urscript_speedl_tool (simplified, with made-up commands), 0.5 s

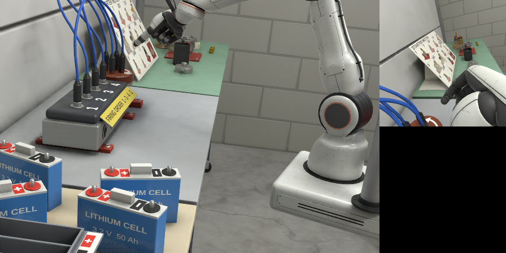R -141 338 1819, -71 68 18, 21 -4 98, 38, tips 21 27 176, 21 109 178, 9 63 98, -14 58 87, -31 56 79. Base. Camera 592, 3 34 94, 100 -9 0

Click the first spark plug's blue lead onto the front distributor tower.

speedl(in_tool([0.000, -0.005, -0.047, 0.02, -0.02, 0.00]), a=5)
rq_move(179)
set_thumb([0.000, 0.000, 0.000])
set_index([0.000, 0.000, 0.000])
set_middle([0.000, -0.002, 0.006])
set_ring([0.000, 0.000, 0.010])
set_little([0.000, 0.001, 0.007])
set_base([0.000, 0.000, 0.000])
